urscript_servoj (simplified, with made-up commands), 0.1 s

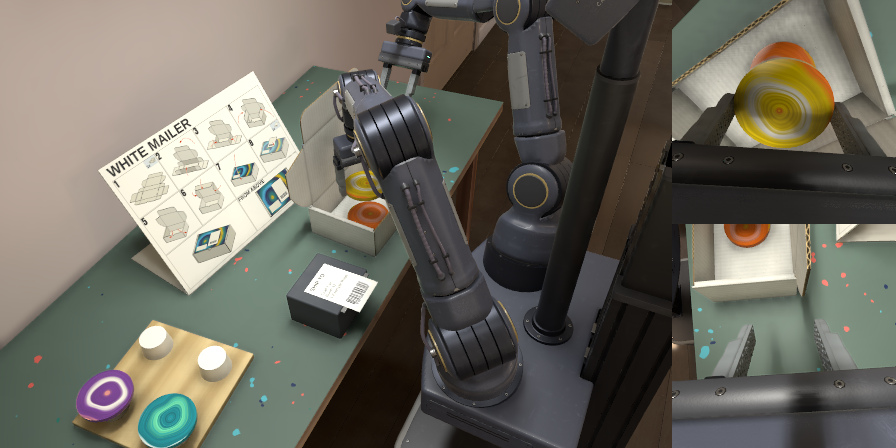R joints 11 19 -20 76 21 92 62, 448 -340 160, 3 59 -81, 100 -5 0, 57. L joints -45 41 1 82 -15 73 12, 400 -92 104, 0 0 -100, 64 77 0, 92. Torso joints 357. Base. Camera -66 727 872, 41 -61 -68, -87 -49 -9
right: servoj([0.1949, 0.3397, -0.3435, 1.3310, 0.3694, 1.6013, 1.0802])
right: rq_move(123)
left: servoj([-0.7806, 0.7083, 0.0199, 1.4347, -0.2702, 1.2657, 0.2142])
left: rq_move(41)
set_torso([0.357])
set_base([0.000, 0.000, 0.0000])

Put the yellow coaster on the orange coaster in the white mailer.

left: servoj([-0.7694, 0.7431, 0.0140, 1.4878, -0.2800, 1.1772, 0.2241])
left: rq_move(55)
